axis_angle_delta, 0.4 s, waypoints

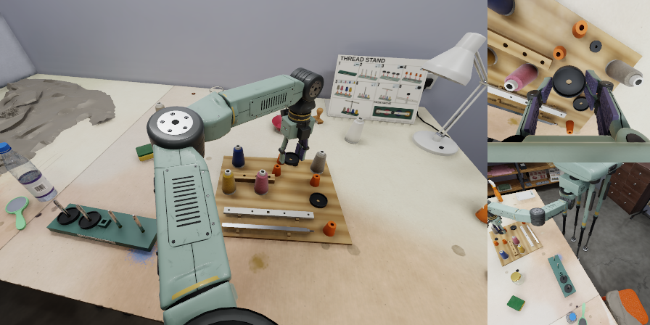R 760 -253 872, 1 0 -100, 23 -97 1, 56. Base. Camera 238 -13 1346, 73 -11 -67, -15 -99 0

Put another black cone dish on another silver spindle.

position: -3.3 14.5 2.5; rotation: 0.06 0.03 1.00 6.2; gripper: 4.7
base: 0.0 0.0 0.0
